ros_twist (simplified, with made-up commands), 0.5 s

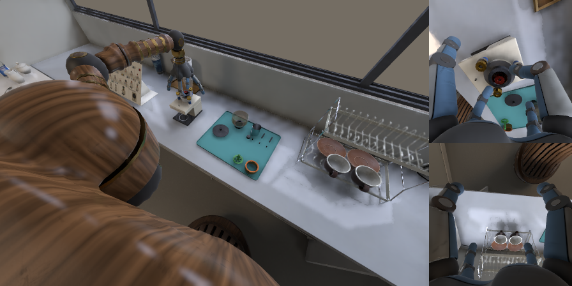R 365 -468 1303, 0 0 -100, 61 79 0, 195, tips 0 -110 179, 109 0 179, 0 109 179, -109 0 179. L 652 666 1082, 0 0 -100, 90 43 0, 59, tips 0 39 179, 116 0 177, 1 -39 178, -116 0 177. Base. Camera 94 42 1653, 47 33 -82, 57 -82 0

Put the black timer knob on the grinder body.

right_twist: {linear: {x: -0.001, y: 0.000, z: 0.000}, angular: {x: 0.00, y: 0.00, z: 0.00}}
right_gripper: {position: 0.195}
right_thumb: {thumb_x: 0.000, thumb_y: 0.000, thumb_z: 0.000}
right_index: {index_x: 0.000, index_y: 0.000, index_z: 0.000}
right_middle: {middle_x: 0.000, middle_y: 0.000, middle_z: 0.000}
right_ring: {ring_x: 0.000, ring_y: 0.000, ring_z: 0.000}
left_twist: {linear: {x: 0.000, y: 0.000, z: 0.067}, angular: {x: 0.00, y: 0.00, z: 0.00}}
left_gripper: {position: 0.060}
left_thumb: {thumb_x: 0.000, thumb_y: 0.000, thumb_z: 0.000}
left_index: {index_x: 0.047, index_y: 0.000, index_z: -0.028}
left_middle: {middle_x: -0.002, middle_y: 0.000, middle_z: 0.002}
left_ring: {ring_x: -0.048, ring_y: 0.000, ring_z: -0.028}
cmd_vel: {linear: {x: 0.000, y: 0.000}, angular: {z: 0.000}}
